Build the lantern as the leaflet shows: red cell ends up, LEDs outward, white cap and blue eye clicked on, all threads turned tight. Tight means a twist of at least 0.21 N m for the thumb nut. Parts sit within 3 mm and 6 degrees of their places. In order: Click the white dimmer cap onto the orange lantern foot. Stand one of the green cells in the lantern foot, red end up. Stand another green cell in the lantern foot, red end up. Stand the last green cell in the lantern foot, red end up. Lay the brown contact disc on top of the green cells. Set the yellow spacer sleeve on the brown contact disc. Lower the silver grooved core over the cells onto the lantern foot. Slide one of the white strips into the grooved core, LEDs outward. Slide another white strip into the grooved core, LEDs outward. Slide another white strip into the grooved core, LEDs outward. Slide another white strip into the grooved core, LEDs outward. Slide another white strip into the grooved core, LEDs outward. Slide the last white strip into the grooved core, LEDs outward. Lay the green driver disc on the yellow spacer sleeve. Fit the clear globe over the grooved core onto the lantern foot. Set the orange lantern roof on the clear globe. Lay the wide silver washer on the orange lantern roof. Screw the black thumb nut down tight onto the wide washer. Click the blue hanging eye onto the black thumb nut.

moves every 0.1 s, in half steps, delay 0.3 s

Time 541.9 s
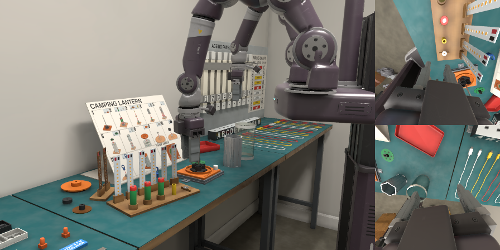C511 R560541647500600501525499597094e583428610 L502572503509599506447500585034e523451491

L470514479502492496500
L487510490
hold
hold
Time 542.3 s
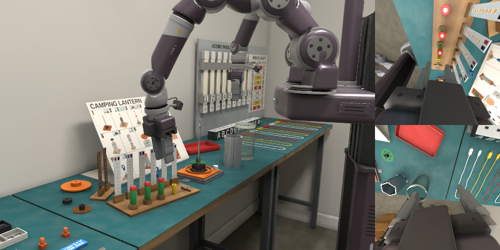C511 R560540647500600501525499597094e583428610 L486571494516598514435500576034e516458483

hold
L500516500
L498534500
L498550500
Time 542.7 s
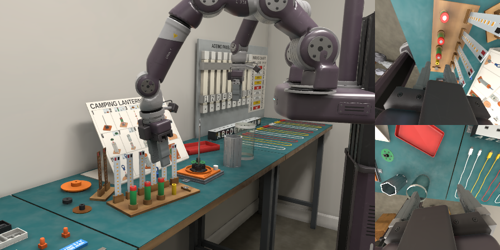C511 R560540647500600501525499597094e583428610 L485572494516598514435500576034e516459482

L498560498
L500554498
L502538498
L502518500
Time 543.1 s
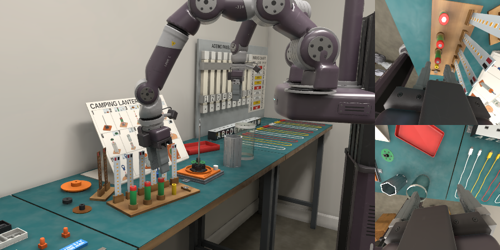C511 R560540647500600501525499597094e583428610 L485581494516598514435500576034e512467483

hold
hold
L502498498
L502500498500500500466
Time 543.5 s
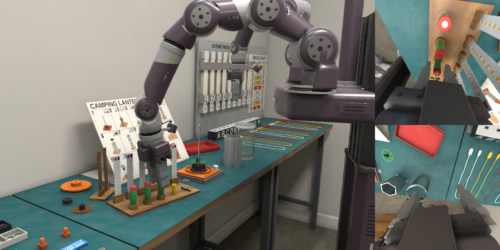C511 R560540647500600501525499597094e583428610 L485588494516598514435500576034e511472483

hold
hold
hold
L500496498
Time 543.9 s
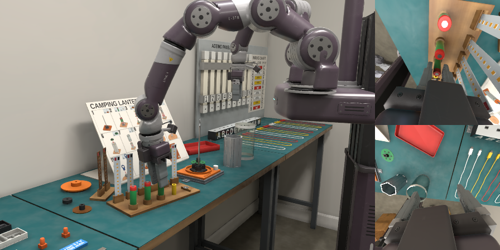C511 R560540647500600501525499597094e583428610 L485588494516598514435500576017e511472483

L502482498
L502464498
L502452500
L502444500500502500500
L504428504500510500500
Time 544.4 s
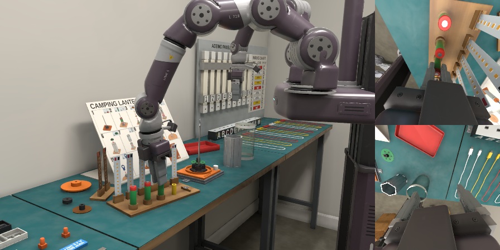C511 R560540647500600501525499597094e583428610 L485585494516598514435500576017e512469483

L508412515500520500500
L516402540500532498500
L524402569500542498500
L532422592500550498500
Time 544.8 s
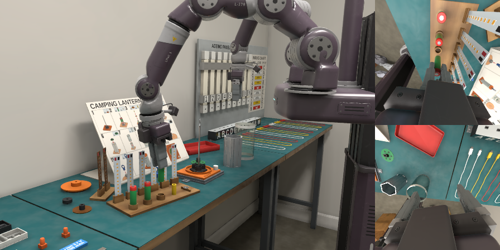C511 R560540647500600501525499597094e583428610 L485570495516598512441499580017e517456484

L536442609500554498500
L537462619500558500500
L536476623500560500500
L538488625502560498500
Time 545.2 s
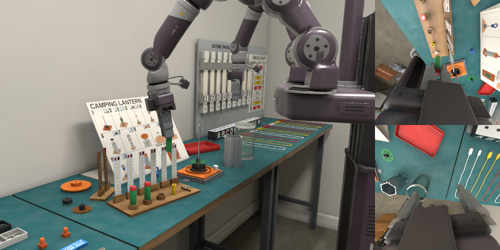C511 R560541647500600501525499597094e583428610 L492553514520598505472500596017e525445496

L538498625502558498500
L540512625502554500500
L537526619502548500500
L530554588502538500500
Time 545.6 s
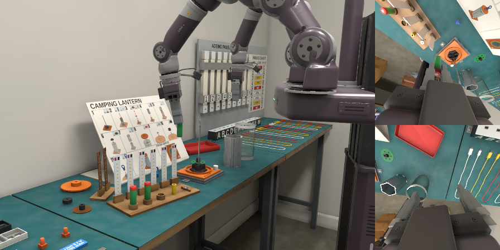C511 R560541647500600501525499597094e583428610 L499550540520598496516501599017e531447513

L526580553502526500500
L528588517502514500500
L529582491
L526564483
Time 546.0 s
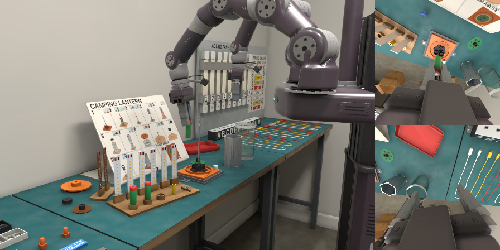C511 R560541648500600501525499597094e583428610 L506561559519598490543501590017e533459528

L520544484
L511522491
hold
hold
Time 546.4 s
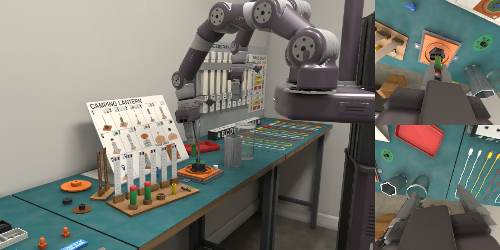C511 R560540647500600501525499597094e583428610 L511575557518598491545500590017e532466530

hold
L502500498
L502506500
L502510500
L502508498
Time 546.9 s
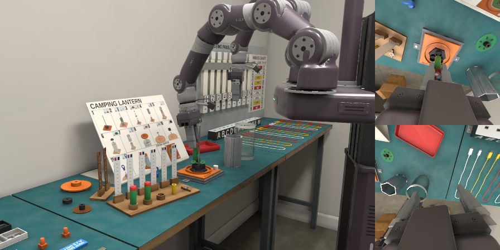C511 R560541647500600501525499597094e583428610 L512576557518598491545500590017e532466530

L502508498
L502510498
L502510498
L502510498
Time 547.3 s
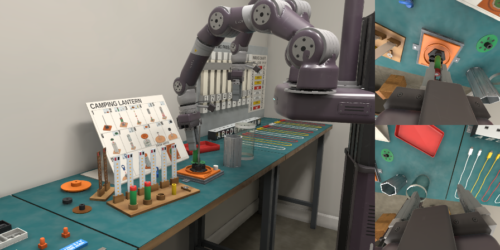C511 R560541647500600501525499597094e583428610 L512579557518598491545500590017e532468531

L502508498
L500508498
L500508498
L500508498
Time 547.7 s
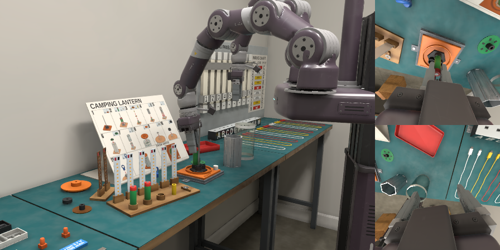C511 R560541647500600501525499597094e583428610 L512581557518598491545500590017e532470531

L502508498
L502508498
hold
hold
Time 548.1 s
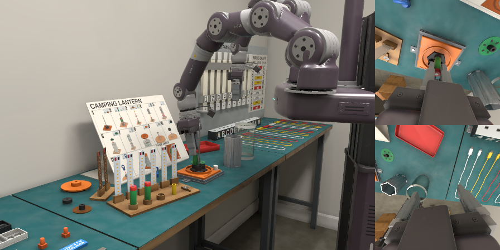C511 R560541647500600501525499597094e583428610 L512583557518598491545500590017e531472532

L502502498502500500510
hold
hold
L500498498500500500500
Re500500500 Le493496505
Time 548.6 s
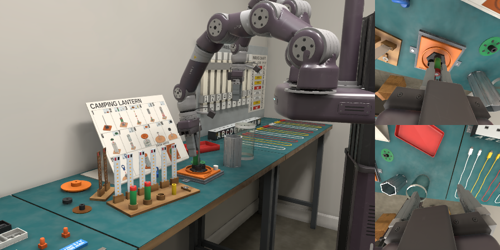C511 R560541647500600501525499597094e583428610 L512584557518598491545500589027e531473532

hold
Re500500500 Le491492509
hold
hold
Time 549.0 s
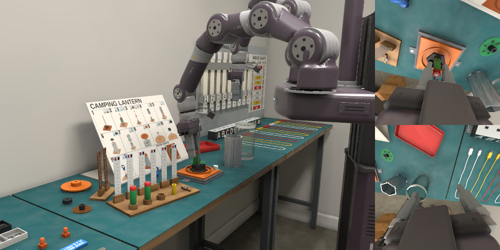C511 R560541647500600501525499597094e583428610 L512584557518598491545500589027e531472532

hold
hold
hold
hold
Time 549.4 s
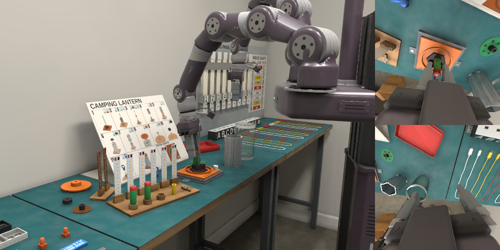C511 R560541647500600501525499597094e584428610 L512584557518598491545500589027e530471533

hold
L502488496
L502476496
L502456498
L502434498
L502414498
L500406496
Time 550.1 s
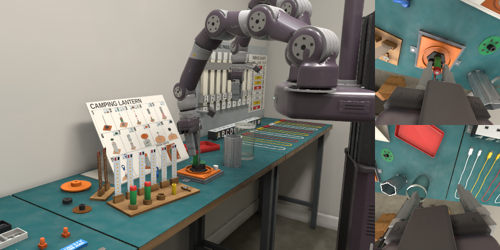C511 R560541647500600501525499597094e584428610 L512581557518598491545500590027e531467532

L500402496
L502400496
L502406496
L502414496
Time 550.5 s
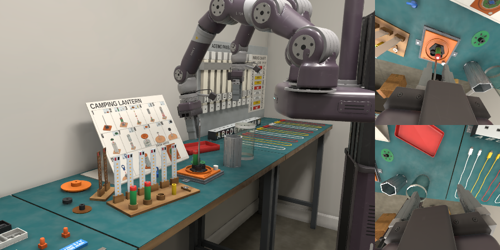C511 R560541647500600501525499597094e583428610 L512563557518598491545500590027e535452528

L502436496
L502458496500500500500
L502476496
hold
